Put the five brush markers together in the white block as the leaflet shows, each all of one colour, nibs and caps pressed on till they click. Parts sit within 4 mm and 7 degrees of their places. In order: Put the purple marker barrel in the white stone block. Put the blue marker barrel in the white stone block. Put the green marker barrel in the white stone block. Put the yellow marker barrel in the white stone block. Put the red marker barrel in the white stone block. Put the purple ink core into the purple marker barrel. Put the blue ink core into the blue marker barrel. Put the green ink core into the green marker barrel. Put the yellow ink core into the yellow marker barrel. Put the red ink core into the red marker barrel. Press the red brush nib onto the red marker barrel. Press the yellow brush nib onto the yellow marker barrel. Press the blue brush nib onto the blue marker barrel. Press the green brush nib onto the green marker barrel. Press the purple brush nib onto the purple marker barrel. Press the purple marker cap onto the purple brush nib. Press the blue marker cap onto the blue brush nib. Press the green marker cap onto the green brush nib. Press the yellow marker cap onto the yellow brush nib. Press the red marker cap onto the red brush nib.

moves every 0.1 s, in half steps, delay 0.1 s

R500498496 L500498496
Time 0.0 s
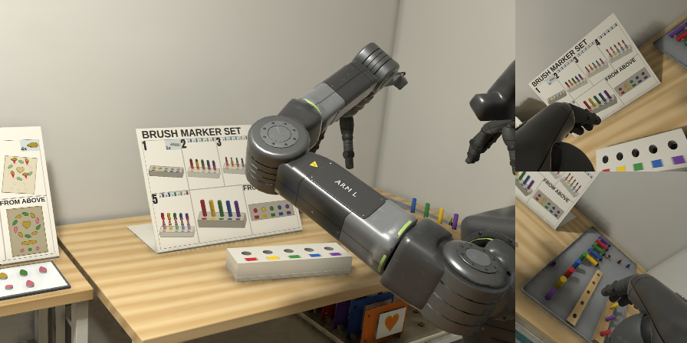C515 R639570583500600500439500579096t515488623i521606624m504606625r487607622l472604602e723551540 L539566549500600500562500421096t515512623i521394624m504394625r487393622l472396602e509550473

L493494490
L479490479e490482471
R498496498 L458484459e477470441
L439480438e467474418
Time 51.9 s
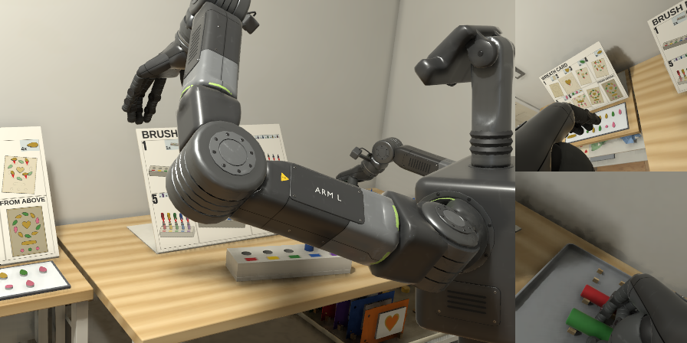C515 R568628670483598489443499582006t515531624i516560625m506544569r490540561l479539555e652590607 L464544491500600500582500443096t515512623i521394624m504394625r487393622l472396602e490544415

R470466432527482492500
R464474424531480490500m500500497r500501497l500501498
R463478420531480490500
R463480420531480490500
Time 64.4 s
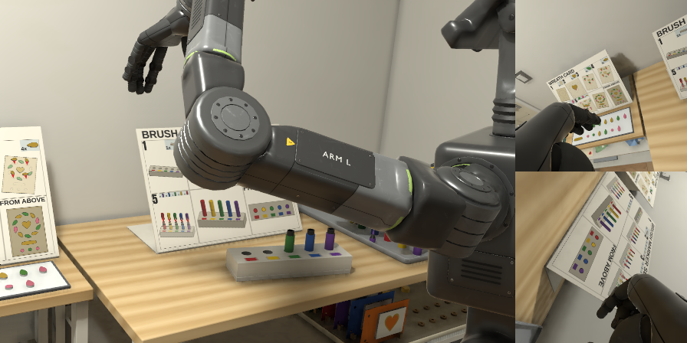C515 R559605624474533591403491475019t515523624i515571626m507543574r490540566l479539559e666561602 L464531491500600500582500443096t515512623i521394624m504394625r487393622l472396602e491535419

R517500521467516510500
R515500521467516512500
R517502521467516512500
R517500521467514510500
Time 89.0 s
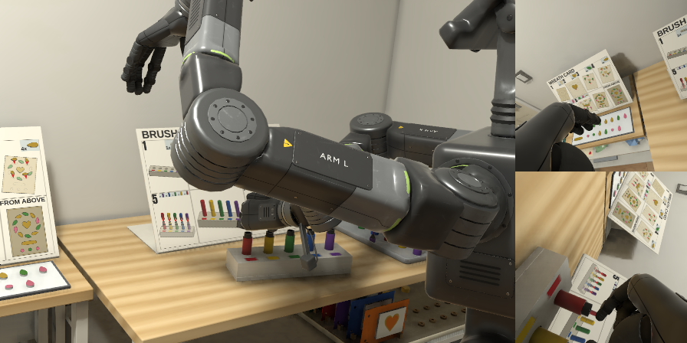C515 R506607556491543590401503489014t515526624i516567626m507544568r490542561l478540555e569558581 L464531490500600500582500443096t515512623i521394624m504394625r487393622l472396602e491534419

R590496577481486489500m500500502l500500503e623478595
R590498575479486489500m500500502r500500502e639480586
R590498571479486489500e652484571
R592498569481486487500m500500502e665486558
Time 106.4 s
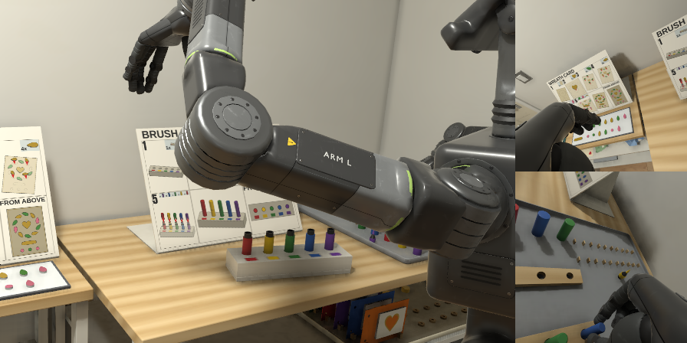C515 R621620666500600500401500511002t515534624i516559626m506544574r490540566l478539559e675558597 L465531491500600500582500443096t515512623i521394624m504394625r487393622l472396602e491534418

R500492498t501505498i501494498m500500499l501500499
R500486498t501510496i502489496m500500497r500500497l501500497
R498472496t501514495i502487495
R494460492m500500497r500500497
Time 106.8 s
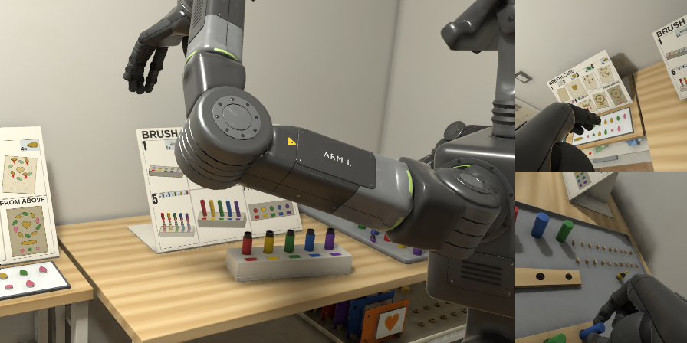C515 R621618666500600500401500511001t515535624i516557625m506544572r490540564l479539558e675558597 L465531491500600500582500443096t515512623i521394624m504394625r487393622l472396602e491535418

R483452477m500500497r500500497l501501498
R465450456m500500497l501501498
R446456433m500500497r500500497l500501498
R435466420m500500497r500501497l500500498
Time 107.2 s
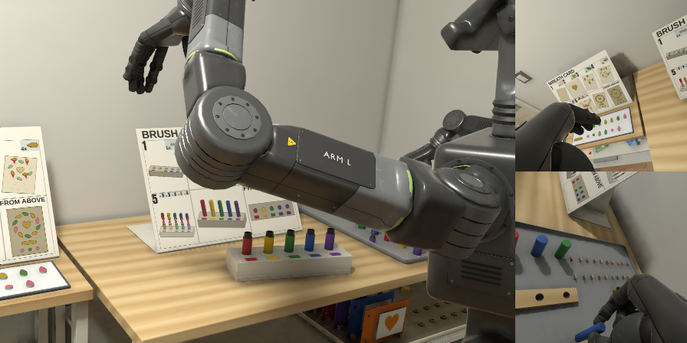C515 R615609660500600500401500511000t515536624i516557625m506544569r490540561l479540555e679558595 L465531491500600500582500443096t515512623i521394624m504394625r487393622l472396602e491534418

R429474414500500502500
R427478412m500500497r500501497l500501498
R427480410
R429480412
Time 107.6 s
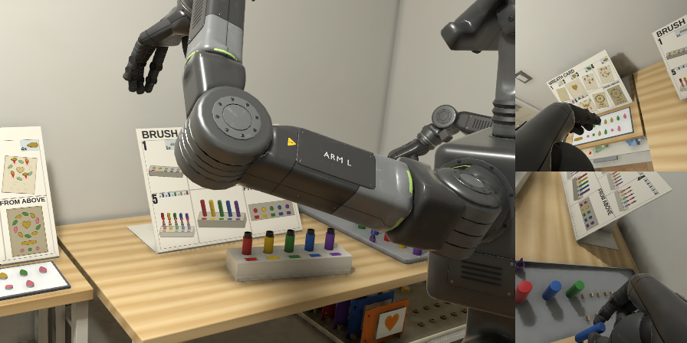C515 R600604642500600501401500511000t515536624i516557625m506544565r490541558l478541553e683558592 L465531491500600500582500443096t515512623i521394624m504394625r487393622l472396602e491534418

R427480410500498502500t502513496m500501498r500501499l500501499
R427480412
R427482412500500502500
R427480410
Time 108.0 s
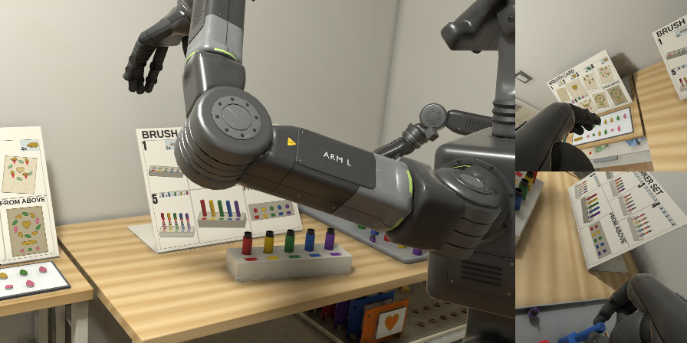C515 R585600623499600501401499510001t515536624i516557625m507545563r490542556l478542551e682557593 L465531491500600500582500443096t515512623i521394624m504394625r487393622l472396602e491534419

R427480412498500502500
R429480412498500502500
R427480410
R429480412500500502500e434482534 Le502500500
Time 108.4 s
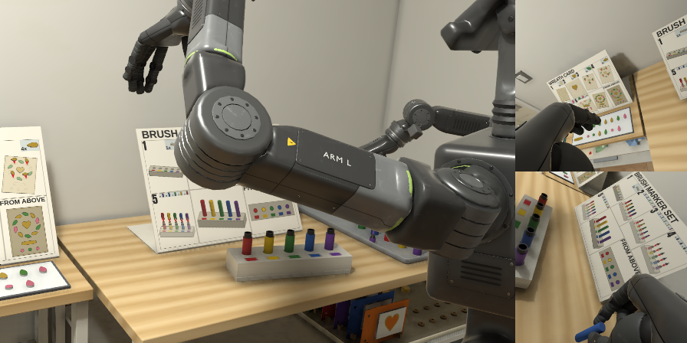C515 R570596605498600500401498510001t515536624i516557625m507545563r490542556l478542551e674556598 L465531491500600500582500443096t515512623i521394624m504394625r487393622l472396602e491534419

R427480412e424474536
R429480414500500502500
R429484412
R427482410500500502500
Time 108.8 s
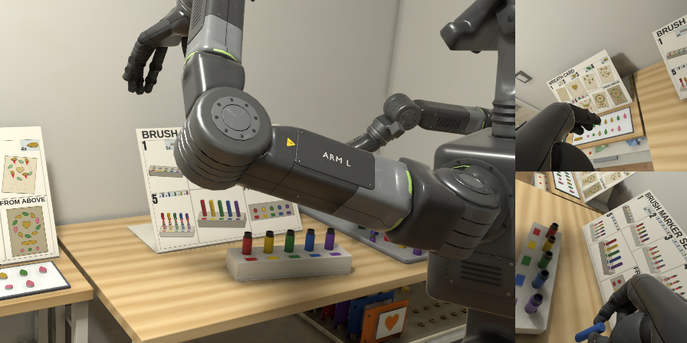C515 R554593587497600500401497510001t515536624i516557625m507545563r490542556l478542551e658552606 L464531491500600500582500443096t515512623i521394624m504394625r487393622l472396602e491535419

R431488412
R433494414500500502500e391476510
R446504431e410482503
R466510458500500502500e444490499
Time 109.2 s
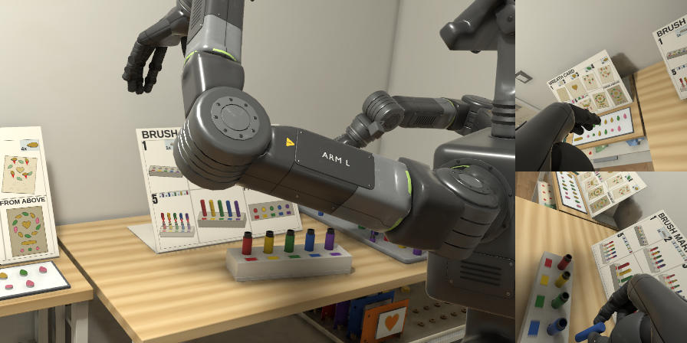C515 R540591569497600501401497510001t515536624i516557625m507545563r490542556l478542551e635547609 L464531491500600500582500443096t515512623i521394624m504394625r487393622l472396602e491534419

R485512479e470502498
hold
R502500498
hold
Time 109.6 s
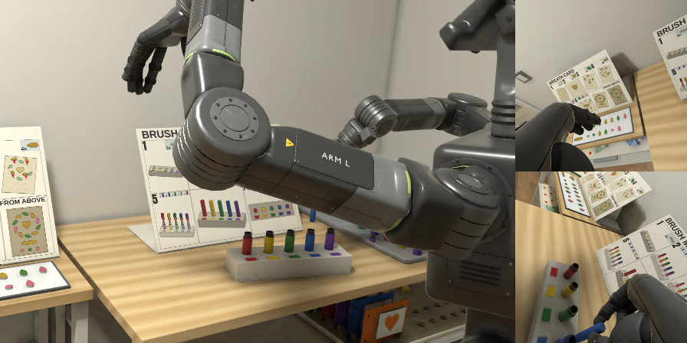C515 R536593565496600501401496510001t515536624i516557625m507545563r490542556l478542551e626546609 L464531491500600500582500443096t515512623i521394624m504394625r487393622l472396602e491535418

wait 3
R502498502
R504498502
hold
hold
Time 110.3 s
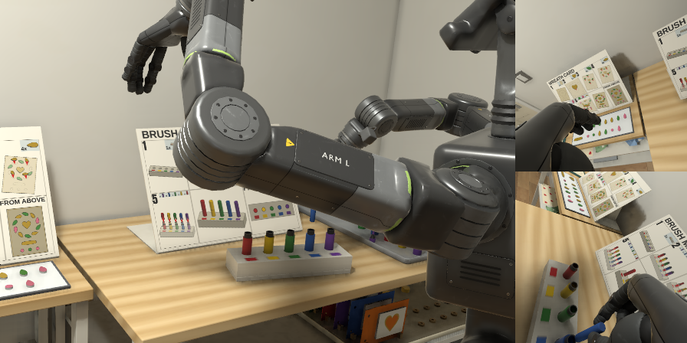C515 R536593565496600500401496510001t515536624i516557625m507545563r490542556l478542551e627547609 L464531491500600500582500443096t515512623i521394624m504394625r487393622l472396602e491534418

hold
R502500498
R500504498
R500506498
R500508500
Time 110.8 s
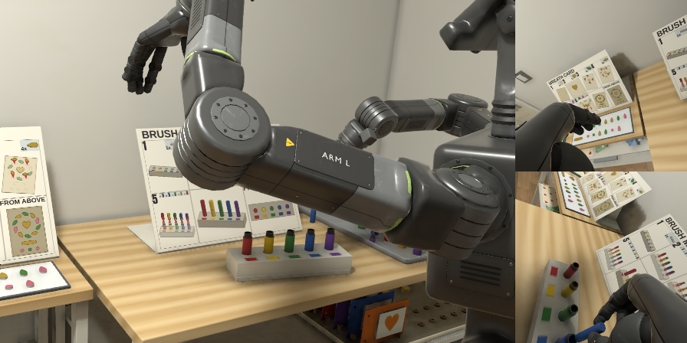C515 R536594565496600501401496510001t515536624i516557625m507545563r490542556l478542551e627547609 L464531491500600500582500443096t515512623i521394624m504394625r487393622l472396602e491534419

R502508498
R502510498
R502510498
R502508500
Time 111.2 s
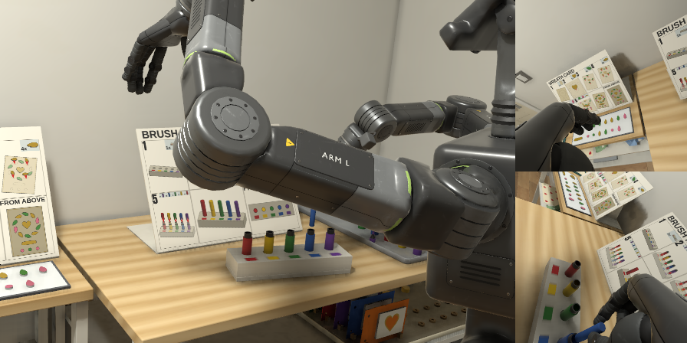C515 R536596565496600500401496510001t515536624i516557625m507545563r490542556l478542551e626548609 L464531491500600500582500443096t515512623i521394624m504394625r487393622l472396602e491534419

R502508500
R502508500
R502508500
R502508500
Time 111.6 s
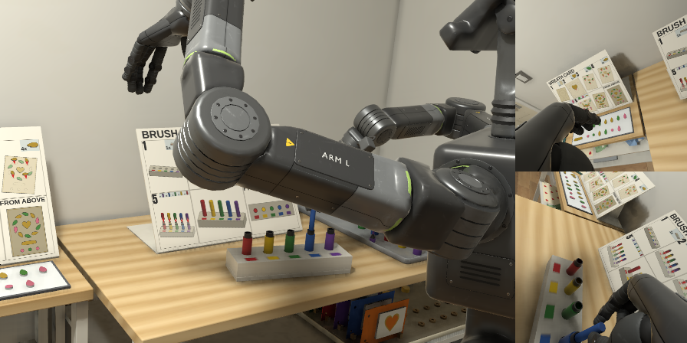C515 R536598565496600500401496510001t515536624i516557625m507545563r490542556l478542551e626549610 L464531491500600500582500443096t515512623i521394624m504394625r487393622l472396602e491534419

R502510498
R502510498
R502510498
R502508500
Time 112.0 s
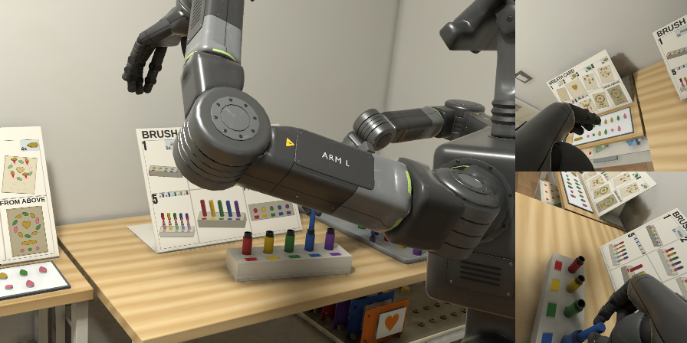C515 R536601565496600501401496510001t515536624i516557625m507545563r490542556l478542551e626550610 L464531491500600500582500443096t515512623i521394624m504394625r487393622l472396602e491534418

R502508500
R502510500
R502510498
R502508498
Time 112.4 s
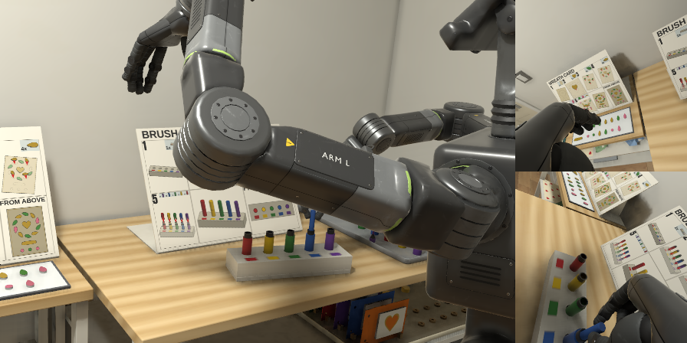C515 R536603565496600500401496510001t515536624i516557625m507545563r490542556l478542551e626552610 L464531491500600500582500443096t515512623i521394624m504394625r487393622l472396602e491534418

R502508498
R502508500
R502510500
R502510500
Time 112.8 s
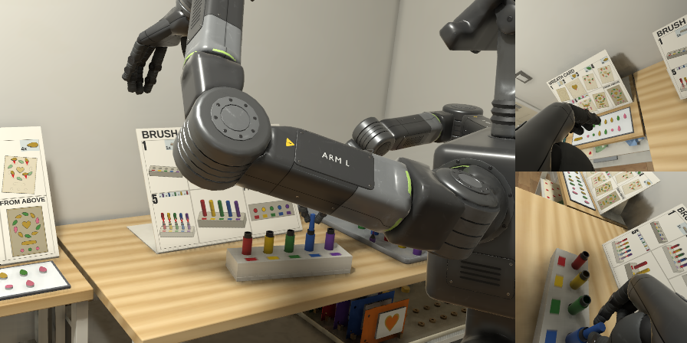C515 R536605565496600500401496510001t515536624i516557625m507545563r490542556l478542551e626553610 L464531491500600500582500443096t515512623i521394624m504394625r487393622l472396602e491534418

R502508500
R500508498
R500508498
R502508500
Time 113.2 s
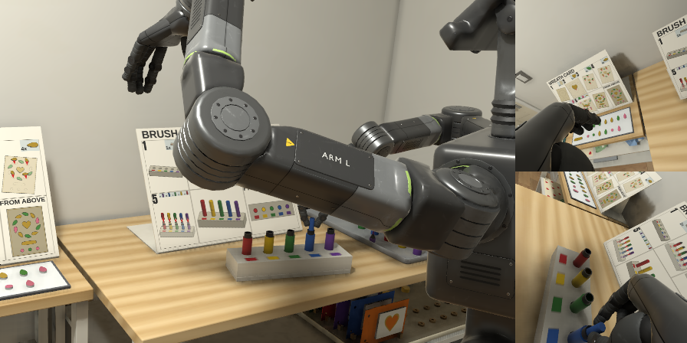C515 R536608565496600501401496510001t515536624i516557625m507545563r490542556l478542551e626554610 L464531491500600500582500443096t515512623i521394624m504394625r487393622l472396602e491534418

R502506500
hold
R502500498
hold
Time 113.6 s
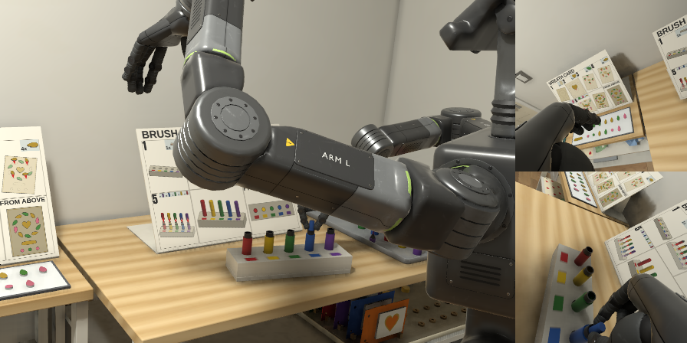C515 R536609565496600500401496510001t515536624i516557625m507545563r490542556l478542551e626555610 L464531491500600500582500443096t515512623i521394624m504394625r487393622l472396602e491534418

hold
Rt502509497i501490496r500501499
R502496500t501503499i501497499r500501500
Rt500499500i500501500r500499500
Rt500499500i500501500r500499500
Rt500498500i500502500
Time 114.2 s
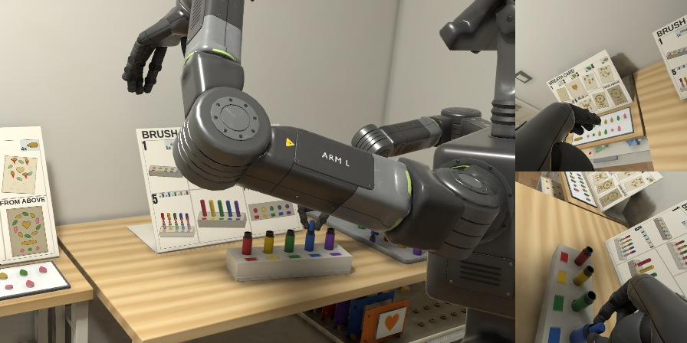C515 R536609565496600501401496510002t515535624i516558625m507545563r490542556l478542551e626555610 L464531491500600500582500443096t515512623i521394624m504394625r487393622l472396602e491534418

Rt500498500i500502500
Rt500494500i499506500m500500502r500500502l500499501
Ri499506500m500501504r500499504l500500503
Ri499505500m500499505l500499504
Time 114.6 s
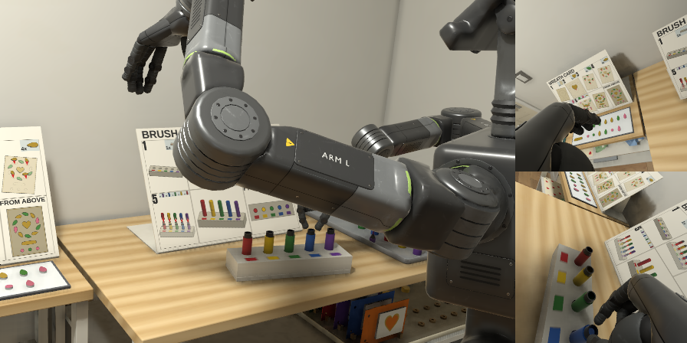C515 R536609565496600501401496510007t515531624i516561625m507545564r490542557l478542551e626555610 L464531491500600500582500443096t515512623i521394624m504394625r487393622l472396602e491534419

Rm500498507r500499506
Rl501497504
R502496500m500499504r500500504l501498503
R502494500l501499503
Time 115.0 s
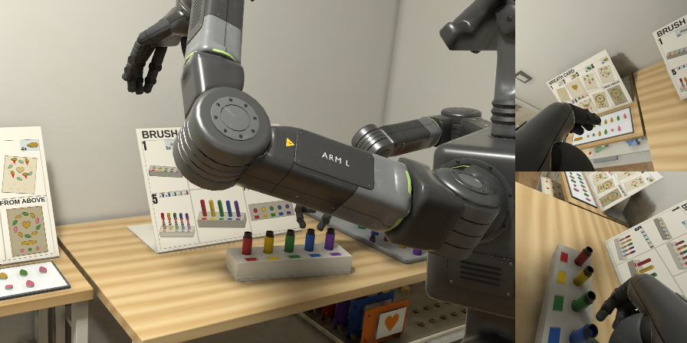C515 R536609565496600501401496510012t515528624i515567625m507543571r490540563l478540556e626555610 L464531491500600500582500443096t515512623i521394624m504394625r487393622l472396602e491534419

R508486504m500500502r500500502
R519478515l500500502
R540476536l500500501e562486500
R559478556e592488495
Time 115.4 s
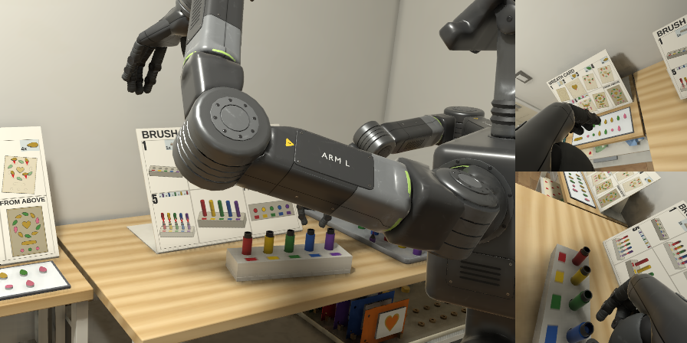C515 R538607566496600501401496510012t515527624i515567625m507543573r490540566l479539559e629554610 L464531491500600500582500443096t515512623i521394624m504394625r487393622l472396602e491534418

R574486570500500498500
R578494575
R580500577
R580500577
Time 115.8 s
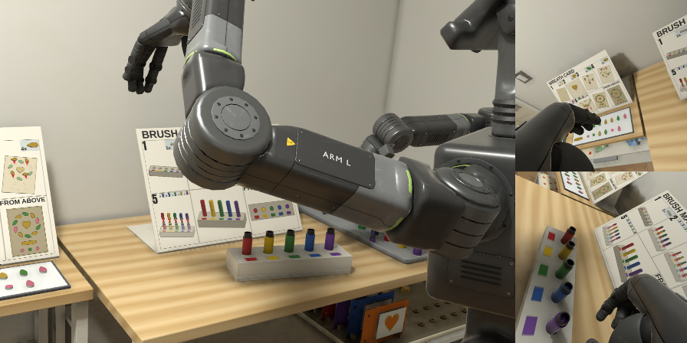C515 R552604580497600501401497510012t515527624i515567625m507543574r490540566l479539560e650553608 L465531491500600500582500443096t515512623i521394624m504394625r487393622l472396602e491534418

R580500577
R578500577500500498500
R578502577
R578502577500500498500
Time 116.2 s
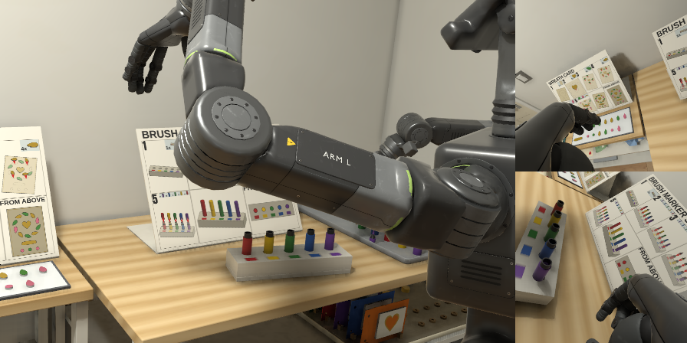C515 R568604596497600500401497510012t515527624i515567625m507543574r490540566l479539560e672556599 L465531491500600500582500443096t515512623i521394624m504394625r487393622l472396602e491534418

R580500577e556512461
R580500577500500498500e550512463
R578500577e538512468
R576500575500500498500e530510474
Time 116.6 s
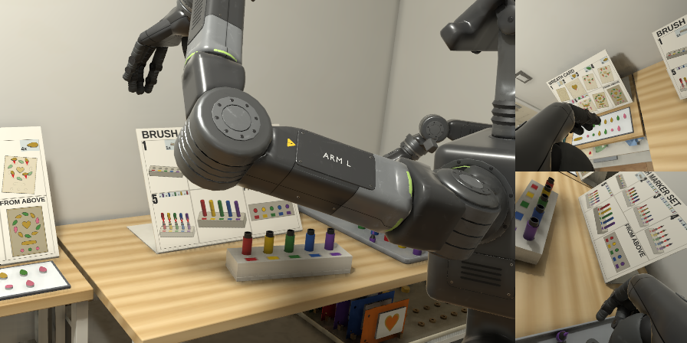C515 R585605613498600500401498510012t515527624i515567625m507543574r490540566l479539560e684559591 L465531491500600500582500443096t515512623i521394624m504394625r487393622l472396602e491535419

R576502575e523510477
R578502577
R578502577
R578500577500500498500
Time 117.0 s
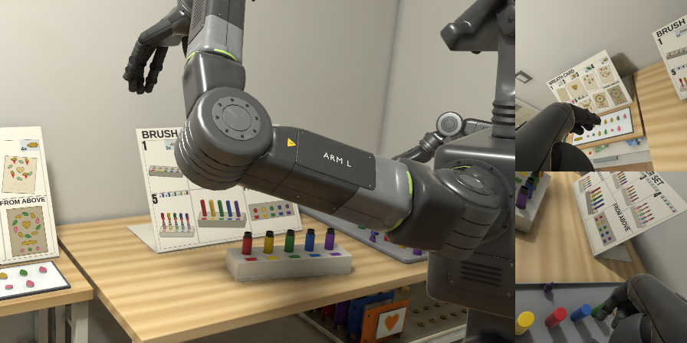C515 R601605629498600500401498510012t515527624i515567625m507543574r490540566l479539560e690561586 L465531491500600500582500443096t515512623i521394624m504394625r487393622l472396602e491535419

R578502577
R576504575502500496500
R572512570
R563516562
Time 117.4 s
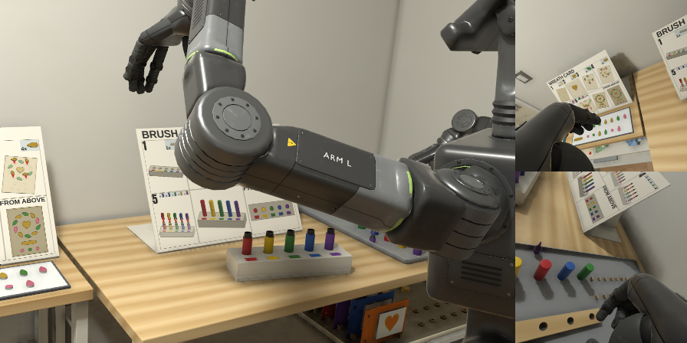C515 R618606645499600500401499510012t515527624i515567625m507543574r490540566l479539560e690560585 L465531491500600500582500443096t515512623i521394624m504394625r487393622l472396602e491535419

R545520545
R525518523
R508510508
hold
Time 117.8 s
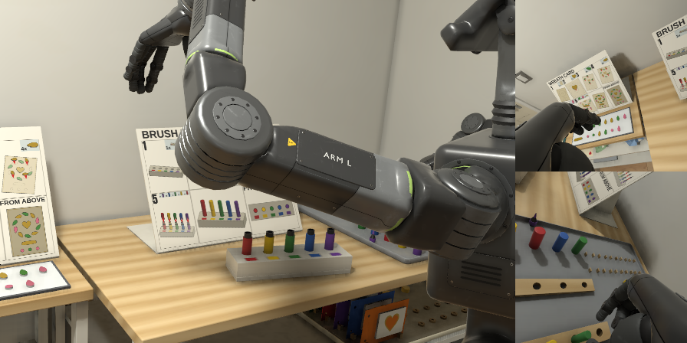C515 R628611655500600500401500510012t515527624i515567625m507543574r490540566l479539560e688560588 L465531491500600500582500443096t515512623i521394624m504394625r487393622l472396602e491535419

R500498498
hold
hold
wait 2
R496496496
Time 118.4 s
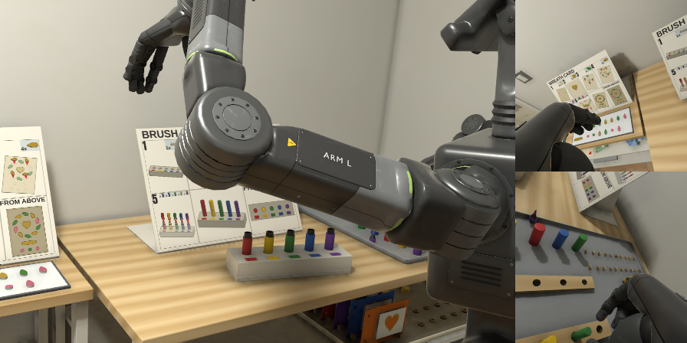C515 R628611656500600500401500510012t515527624i515567625m507543574r490540566l479539560e687560588 L465531491500600500582500443096t515512623i521394624m504394625r487393622l472396602e491535419

hold
hold
hold
R500510500
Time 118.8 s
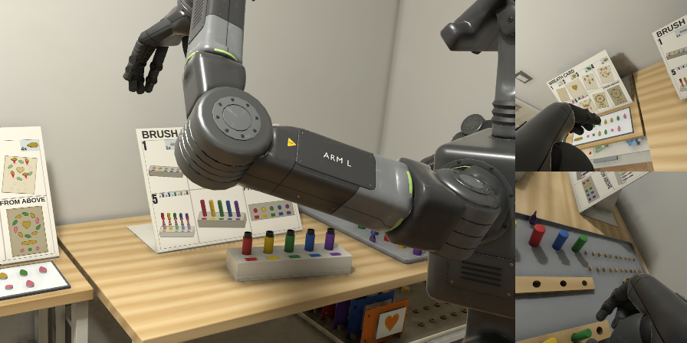C515 R628611655500600500401500510012t515527624i515567625m507543574r490540566l479539560e687560588 L465531491500600500582500443096t515512623i521394624m504394625r487393622l472396602e491535419

R500522500e498506504
R498532500e498506504
R498532500500500500500t500501500i500498500e498504504
R498524498t500504500i500496500
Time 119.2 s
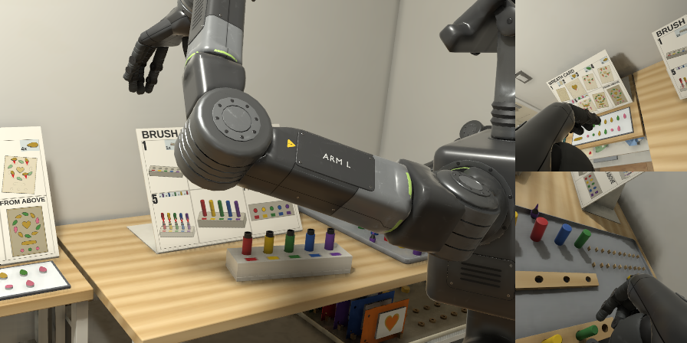C515 R628616656500600500401500510012t515527624i515567625m507543574r490540566l479539560e687561588 L465531491500600500582500443096t515512623i521394624m504394625r487393622l472396602e491535419

R500514498i500496500
Ri500495500
R498500498t500503500i500495500
R498498498i500495500
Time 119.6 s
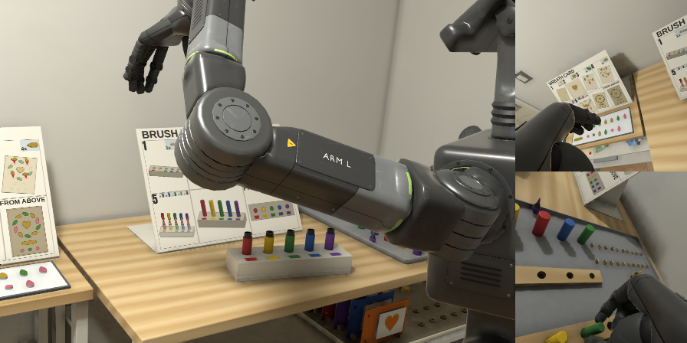C515 R628619656500600500401500510006t515531624i515562625m507543574r490540566l479539560e687561589 L465531491500600500582500443096t515512623i521394624m504394625r487393622l472396602e491535419

Rt500503500i501495500
Rt500503500i501495500
Rt500499500i500499499
Rt501505499i501494498r500500499l500500499
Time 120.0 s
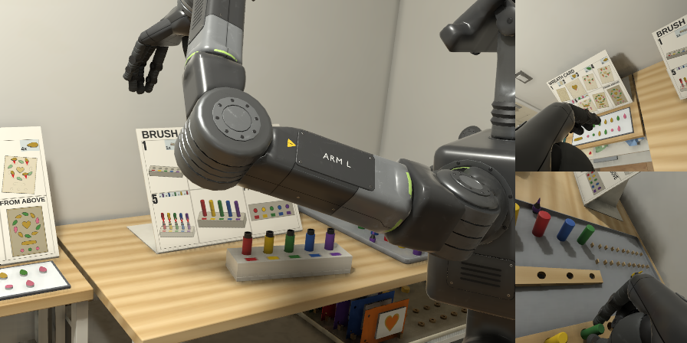C515 R628619656500600500401500510002t515533624i516557626m507543574r490540566l479539560e687561589 L465531491500600500582500443096t515512623i521394624m504394625r487393622l472396602e491535419

R500494498t501511497i501490496m500500497r500500497l500500497
R500486498t502515495i502487495l501500497
R498474498m500500497r500500497
R494460494i502487495m500500497r500500497l501501497
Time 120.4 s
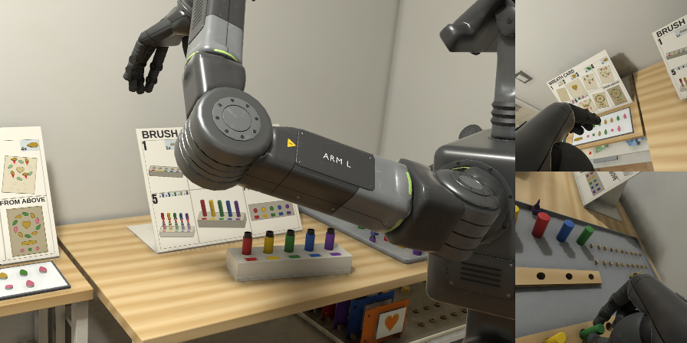C515 R628618656500600500401500510000t515534624i516556625m507543571r491540563l479539557e687561588 L465531491500600500582500443096t515512623i521394624m504394625r487393622l472396602e491535419

R481452481m500500497
R462452464m500500497r500500497
R441460444m500500497r500500497l500500498
R426468432
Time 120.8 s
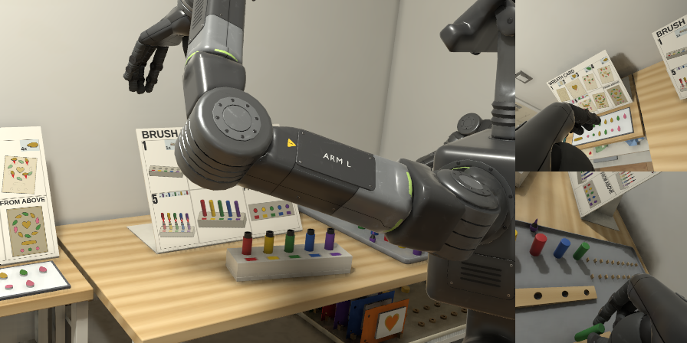C515 R622609650500600500401500510000t515535624i516556625m507544568r491540560l479540554e688560587 L465531491500600500582500443096t515512623i521394624m504394625r487393622l472396602e491535419

R420476425500500502500m500500497r499501498l500501498e506504496
R418480423e502506500
R418480423
R418482423m500501498r500501499l500501499
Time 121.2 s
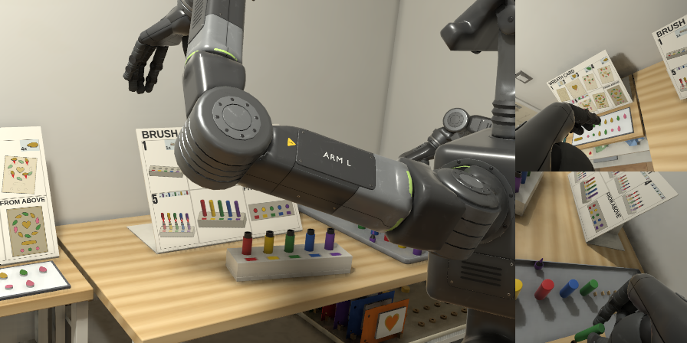C515 R605604635499600501401499510000t515535624i516556625m507544565r490541558l479541552e689561586 L465531491500600500582500443096t515512623i521394624m504394625r487393622l472396602e491535419

R418482421
R416480421500500502500
R416480423r500501499
R418482423
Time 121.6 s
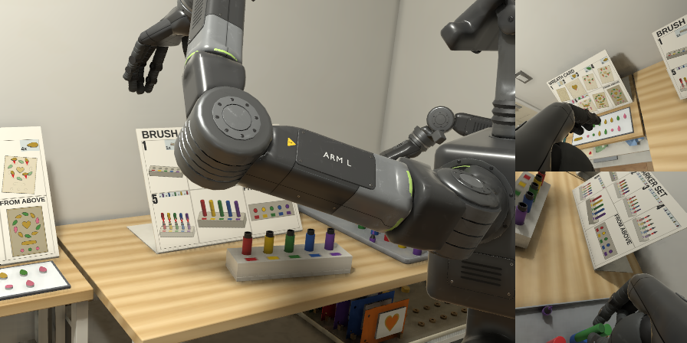C515 R588601619499600501401499510001t515535624i516556625m507545563r490542557l478542551e685559590 L465531491500600500582500443096t515512623i521394624m504394625r487393622l472396602e491535419

R418482423500500502500
R418482423
R418482421498500502500
R418482421
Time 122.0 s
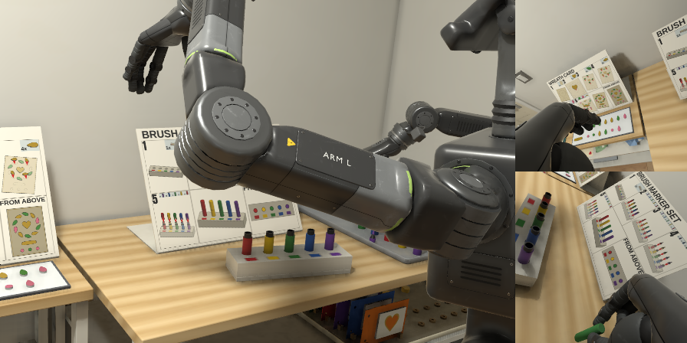C515 R571597603498600501401498510001t515535624i516556625m507545563r490542556l478542551e675557597 L465531491500600500582500443096t515512623i521394624m504394625r487393622l472396602e491535419

R418482423500500502500e413478541
R418480423e408472537
R420480423e400470530
R420482423500500502500e392476524
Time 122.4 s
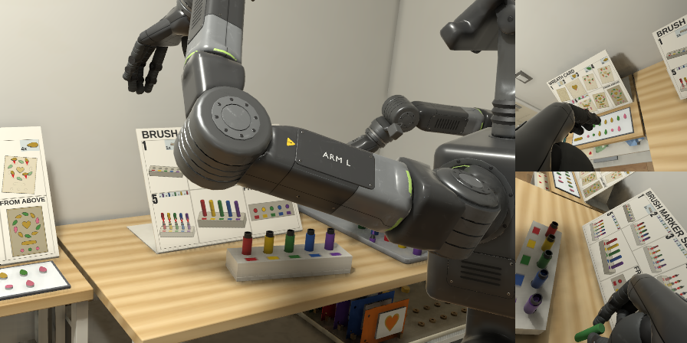C515 R554594587498600501401498510001t515535624i516556625m507545563r490542556l478542551e657552606 L464531491500600500582500443096t515512623i521394624m504394625r487393622l472396602e491534419

R418482423e385474515
R418484423500500502500e381476507
R420488423e382474497
R426498428500500502500
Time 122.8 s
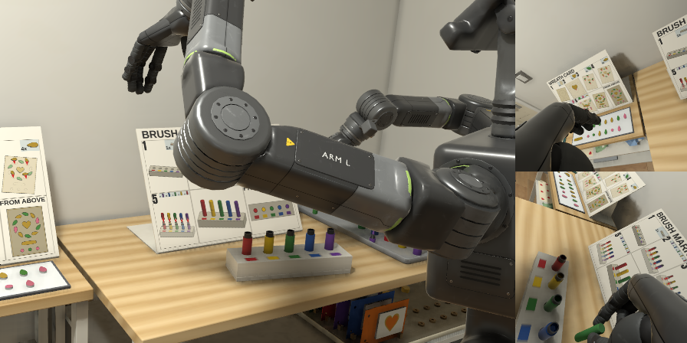C515 R536591571497600501401497510001t515535624i516556625m507545563r490542556l478542551e633547609 L464531491500600500582500443096t515512623i521394624m504394625r487393622l472396602e491534419

R441504440
R464512462
R485510483
R496504496
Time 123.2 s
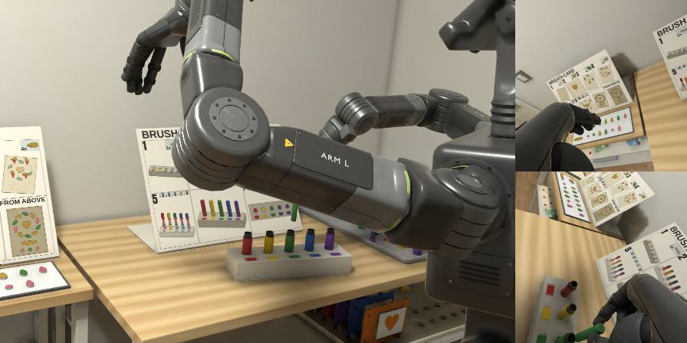C515 R525593561497600501401497510001t515535624i516556625m507545563r490542556l478542551e614545607 L464531491500600500582500443096t515512623i521394624m504394625r487393622l472396602e491534418

R502500498500500502500
hold
R502498500
hold
hold
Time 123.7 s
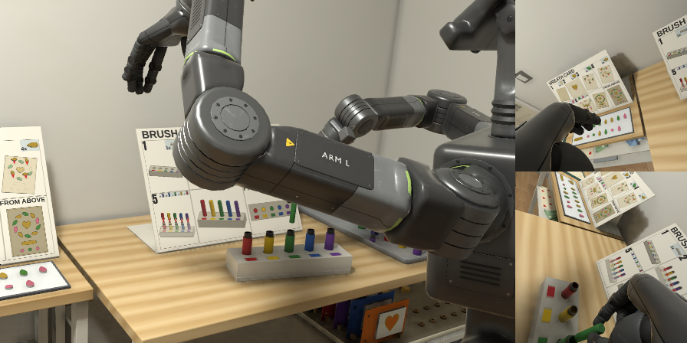C515 R524593560496600501401496510001t515535624i516556625m507545563r490542556l478542551e613545607 L464531491500600500582500443096t515512623i521394624m504394625r487393622l472396602e491534418

R504498502
hold
hold
R504498500
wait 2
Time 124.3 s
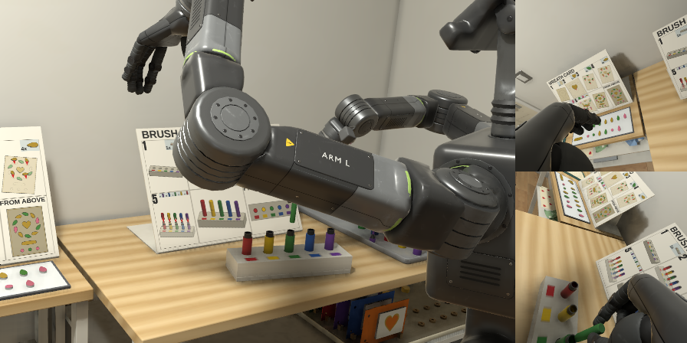C515 R525593561496600500401496510001t515535624i516556625m507545563r490542556l478542551e614545607 L464531491500600500582500443096t515512623i521394624m504394625r487393622l472396602e491534418

hold
R500502500
R500506500
R500508500
R502508500
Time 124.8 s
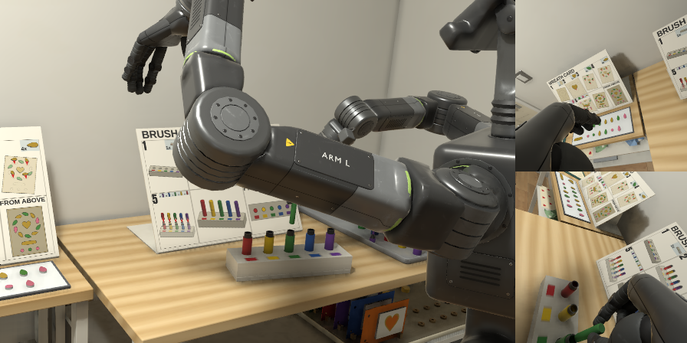C515 R525594561496600501401496510001t515535624i516556625m507545563r490542556l478542551e613546607 L464531491500600500582500443096t515512623i521394624m504394625r487393622l472396602e491534418

R502508500
R502510500
R502510500
R502510498
